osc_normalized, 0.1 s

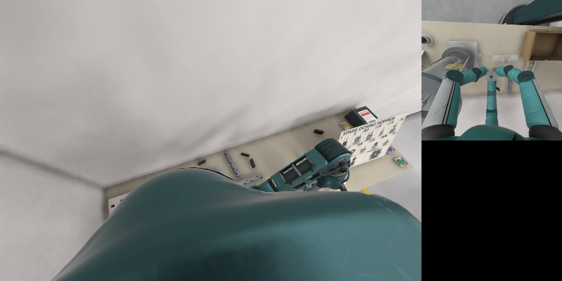R 94 -429 1065, -6 10 -99, 49 87 6, 19, tips 0 -19 152, 15 9 152, -15 9 152. Base. Head -20 62. Camera 90 -22 1700, 44 -16 -88, -34 -94 0

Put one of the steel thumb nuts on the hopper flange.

[-0.016, -0.080, 0.116, 0.001, -0.008, -0.013, 0.95, 0.000, 0.000, 0.000, 0.000, 0.000, 0.000, 0.000, 0.000, 0.000, 0.000, 0.000, 0.000, 0.000, 0.000]
